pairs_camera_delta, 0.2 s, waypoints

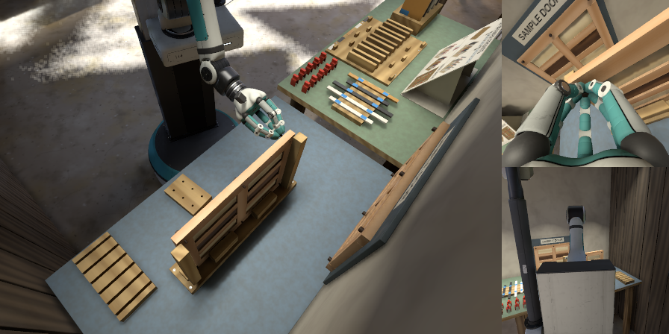R 73 -98 821, 70 71 -7, -26 34 90, 7, tips 0 -12 147, 10 -4 147, 6 9 148, -7 9 147, -11 -4 148. Base. Camera 934, 5 -53 -85

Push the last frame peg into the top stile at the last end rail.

position x=+5 y=+4 z=-2 rotation rx=+0.1 ry=+0.0 rz=+0.1 grip=-7 thumb thumb_x=+0 thumb_y=+10 thumb_z=-6 index index_x=-18 index_y=+5 index_z=-11 middle middle_x=-13 middle_y=-14 middle_z=-12 ring ring_x=+10 ring_y=-14 ring_z=-10 little little_x=+21 little_y=+7 little_z=-14
